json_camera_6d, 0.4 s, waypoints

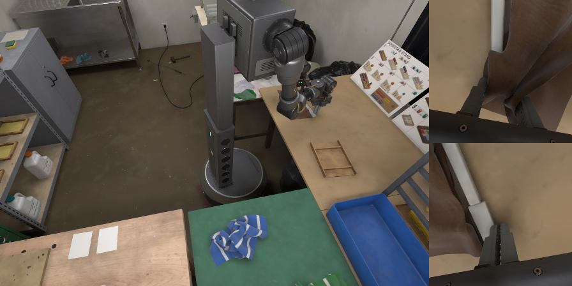R 632 -198 1432, 3 63 77, 99 -15 8, 4. L 556 -334 1544, 12 62 77, -99 13 4, 40. Base. Camera 1864, -4 -63 -77
{"right": {"position": [0.632, -0.198, 1.432], "rotation": [-0.168, -0.760, 0.628, 0.985, -0.150, 0.082], "gripper": 0.004}, "left": {"position": [0.556, -0.334, 1.544], "rotation": [0.076, 0.772, -0.630, -0.990, 0.134, 0.045], "gripper": 0.040}, "base": [0.000, 0.000, 0.000]}

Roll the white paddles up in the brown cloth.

{"right": {"position": [0.632, -0.198, 1.433], "rotation": [-0.167, -0.760, 0.628, 0.985, -0.150, 0.081], "gripper": 0.007}, "left": {"position": [0.556, -0.334, 1.544], "rotation": [0.077, 0.772, -0.630, -0.990, 0.134, 0.044], "gripper": 0.040}, "base": [0.000, 0.000, 0.000]}
